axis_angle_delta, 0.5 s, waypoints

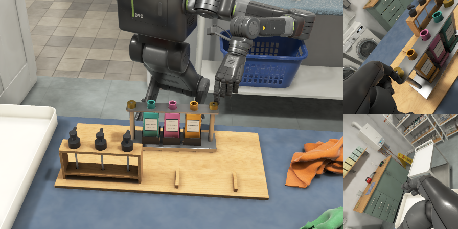R 495 -186 537, 83 53 -18, 50 -85 -17, 96, tips 15 -12 123, 21 106 124, 4 106 125, -13 107 122, -28 104 102. L 371 399 170, 0 0 -100, -100 5 0, 41, tips 15 -6 124, 17 -81 126, 6 -44 74, -10 -40 66, -22 -39 60. Base. Camera 1506 694 933, -75 -31 -59, -40 92 3

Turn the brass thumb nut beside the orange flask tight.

right position: 0.1 0.1 0.0; rotation: 0.63 0.75 -0.19 0.1
left position: 2.4 0.3 0.0; rotation: 0.42 0.11 0.90 0.2; gripper: 4.7; thumb: 0.0 0.0 0.0; index: -0.2 -1.3 -0.1; middle: 0.0 0.0 0.0; ring: 0.0 0.0 0.0; little: 0.0 0.0 0.0
base: 0.0 0.0 0.0
